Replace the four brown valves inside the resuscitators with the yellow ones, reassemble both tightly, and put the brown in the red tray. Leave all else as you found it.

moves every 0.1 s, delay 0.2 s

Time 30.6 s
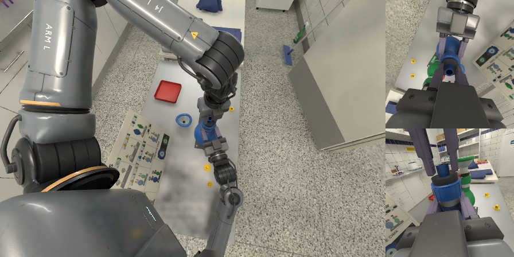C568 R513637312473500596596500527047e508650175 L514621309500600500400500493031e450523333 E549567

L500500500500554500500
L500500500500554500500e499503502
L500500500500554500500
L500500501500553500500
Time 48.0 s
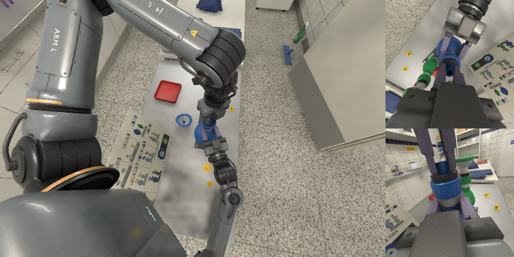C568 R513637312473500596596500527047e508649175 L514620309500600500416500446021e449529337 E549567

L500500500500447500500e500502501
L500500500500448500500
L500500500500452500500
L500498500500470500500
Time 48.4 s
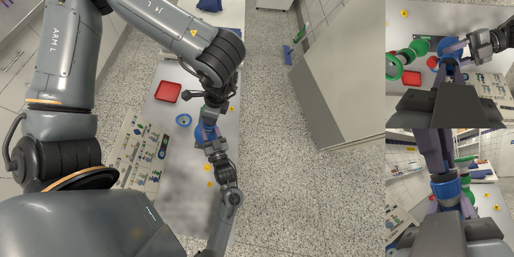C568 R513637312473500596596500527047e508649175 L514620309500600500490500401021e449529337 E549567

L500496500500489500500e499496498
L500495500e499492496
L500495500e499492496
L500496500e499494497
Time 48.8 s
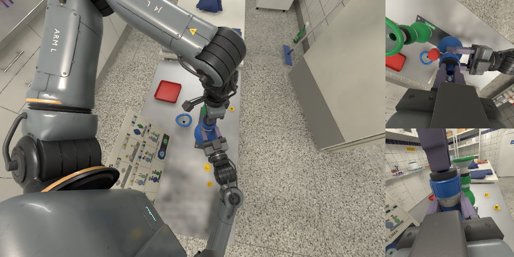C568 R513637312473500596596500527047e508649175 L514619309500600500517500401021e448528336 E549567

hold
hold
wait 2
L500490500
L499480501e494486493
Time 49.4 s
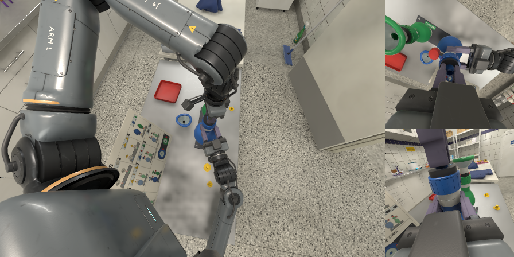C568 R513637312473500596596500527047e508649175 L514618309500600500517500401021e448527336 E549567

L495477503500501500500e488480490
L490479506e483485493
L480490511500502500500e475497501
L470503517500503501500e467508508
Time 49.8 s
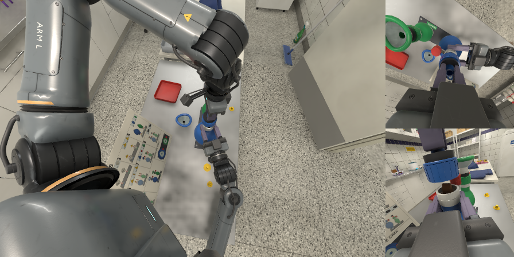C568 R513637312473500596596500527047e508649175 L513611310500600500516500401021e445521333 E549567

L461518521500505501500e461518511
L457529521500506500500e458524511
L460538511500506500500e466527510
L468544499500506500500e478530510
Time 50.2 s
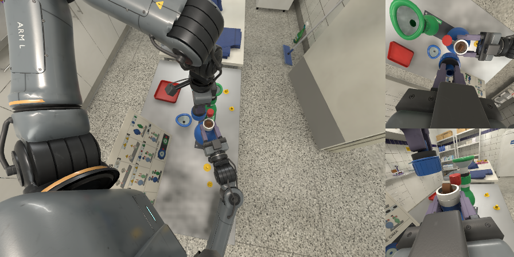C568 R513637312473500596596500527047e508650175 L501611316500600500511500401021e431524335 E549567

L477549485500507500500e495530510
L485551474501507500500e512523510
L492551466501507500500e527523511
L497550462500507500500e536532512
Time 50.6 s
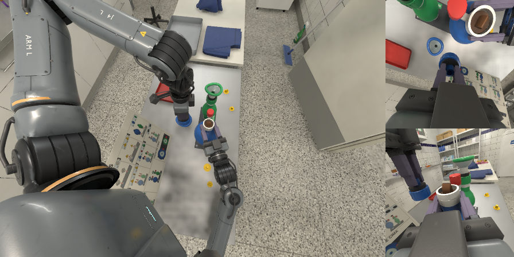C568 R513637312473500596596500527047e508649175 L485633315500600500500500400021e423539341 E549567

L500550462499506500500e542536509
L501550464499506500500e544537505
L500550471500505499500e536547502
Re500500499 L500547479500504499500e519553500
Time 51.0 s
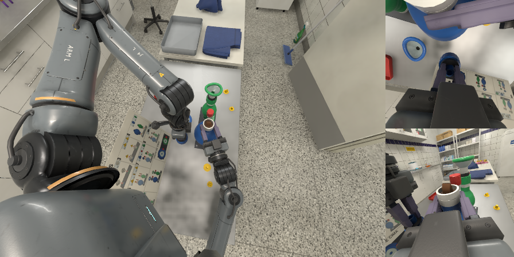C568 R513637312473500596596500527047e508650175 L484656299499600500490500400021e442554345 E549567

L499537488e506542499
L499526497500501500500e503523498
L500517501
L501512501
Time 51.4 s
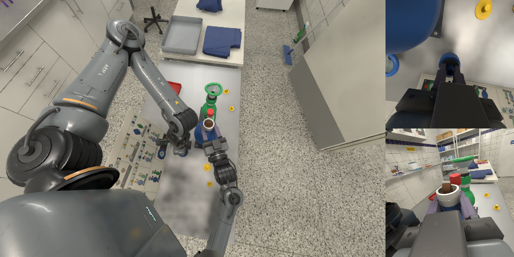C568 R513637312473499596596500527047e508649175 L484673291500600500485500401021e447570345 E549567

L500508500
L500505500500500500519
L500503500
hold
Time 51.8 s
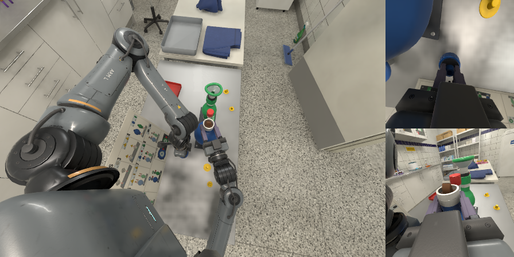C568 R513637312473500596596500527047e508649175 L484679291500600500485500401021e448574344 E549567

hold
hold
hold
hold
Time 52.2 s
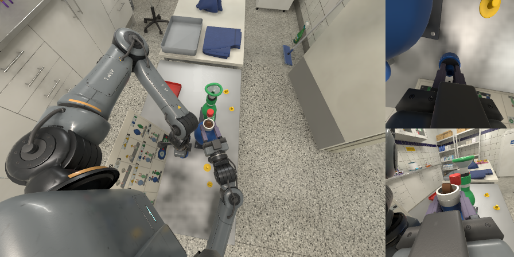C568 R513637312473500596596500527047e508650175 L484680291500600500485500401036e448574344 E549567

hold
hold
L500491500
L500482500500501500493
L500474501500504500500
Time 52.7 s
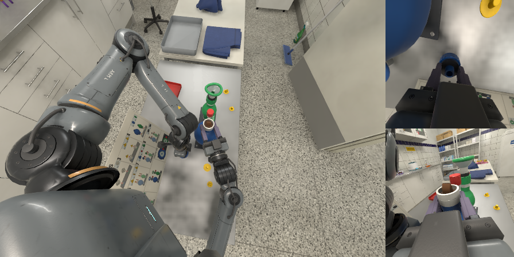C568 R513637312473500596596500527047e508649175 L484680291500600500485500401040e448574344 E549567

L500467504500508500500
L502459511500515500500e487469502
L504453518500523500500e479464501
L505451525500529500500e471465499
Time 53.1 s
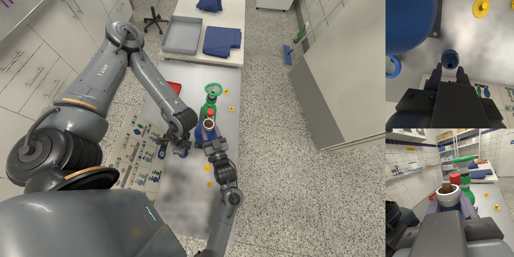C568 R513637312473500596596500527047e508650175 L484669292500600500479500402032e446567345 E549567

L505453529500532501500
L507455530500533501500
L510456529500534501500e481467493
L516455524500535500500e493463490
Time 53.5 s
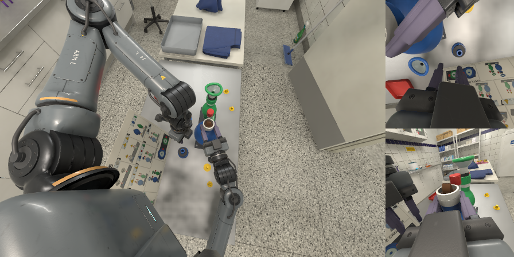C568 R513636312473500596596500527047e508650175 L486648302500600500441500419033e434552345 E549567

L522455518500535500500e502462489
L529457509500533500500e514466489
L535460501500532500500e525463486
L537468494500528500500e531464483
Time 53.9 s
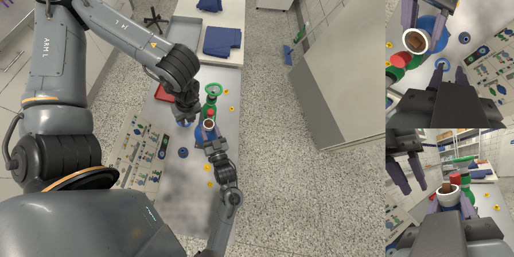C568 R513637312473500596596500527047e508650175 L492628312500600500409500459033e429538341 E549567

L535478491500523500500e532474485
L528492492500517500500
L521503494500512500500
L511514496500508500500
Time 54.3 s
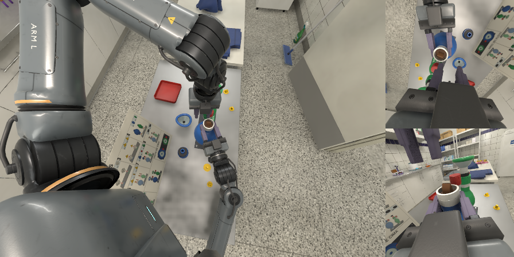C568 R513637312473500596596500527047e508649175 L508614311500600500400500501033e441524335 E549567

L504520498500505500500
L501517500500503499500
L500509500
L500504500
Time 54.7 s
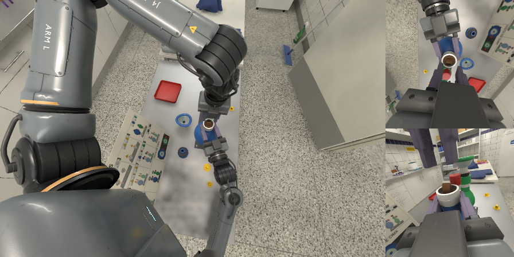C568 R513637312473500596596500527047e508649175 L514619309499600500401499515033e449525335 E549567

hold
hold
hold
hold
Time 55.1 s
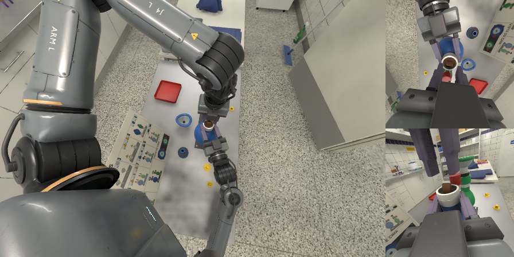C568 R513637312473500596596500527047e508649175 L514621309500600500401500516033e449526335 E549567

L500508501
L500515501
L500514501
L500510500
L500507500
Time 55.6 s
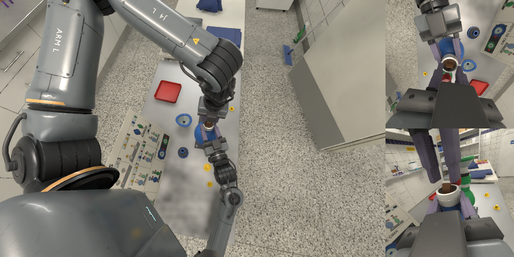C568 R513637312473500596596500527047e508649175 L514626309500600500401500516033e450528336 E549567

L500506500
hold
hold
L500500500500500500468
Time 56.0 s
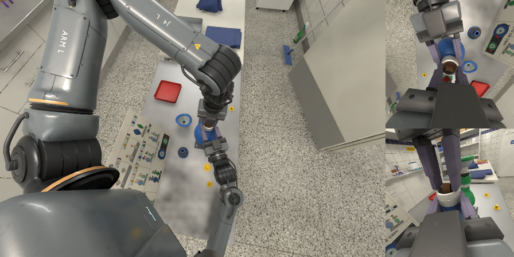C568 R513637312473500596596500527047e508649175 L514629309500600500401500516033e451530337 E549567

hold
hold
hold
hold
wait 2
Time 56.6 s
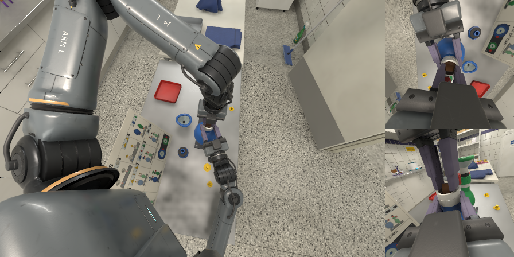C568 R513637312473500596596500527047e508649175 L514629309500600500401500516018e451530337 E549567

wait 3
L500491500e498492496
L500482500
L498475501500501500500
L494473504500503501500
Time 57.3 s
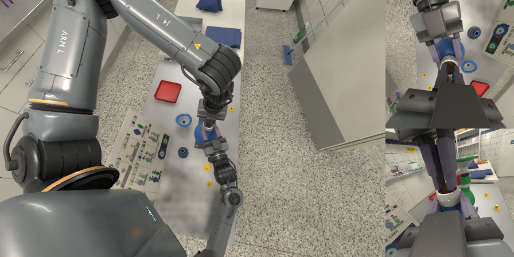C568 R513637312473500596596500527047e508650175 L514627309500600500401500516017e451529336 E549567

L486479508500504501500
L477490514500505500500
L468504521500507500500
L462516528500508500500e459514508
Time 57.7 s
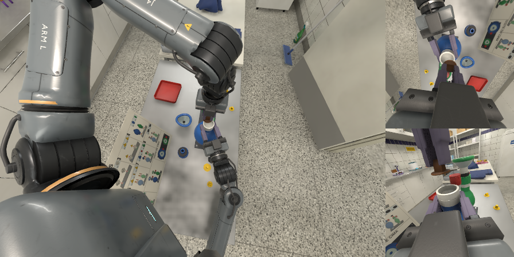C568 R513637312473500596596500527047e508650175 L511617311500600500402500519017e444524335 E549567

L463523534500510500500
L466526539501512500500
L469528543501512501500
L472528545500512501500
